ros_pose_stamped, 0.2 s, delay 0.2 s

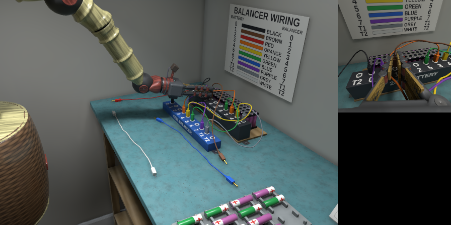R 859 56 113, 96 -20 -21, -20 -98 -1, 10. Base. Camera 239 -877 576, 38 80 -45, 90 -43 0
pose: {position: {x: 0.8590, y: 0.0557, z: 0.1132}, orientation: {x: 0.774, y: -0.081, z: 0.625, w: 0.061}}
gripper: {position: 0.0105}
base: {forward: 0.0000, left: 0.0000, turn_left: 0.000}

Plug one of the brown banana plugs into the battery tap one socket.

pose: {position: {x: 0.8594, y: 0.0558, z: 0.1013}, orientation: {x: 0.774, y: -0.081, z: 0.626, w: 0.060}}
gripper: {position: 0.0000}
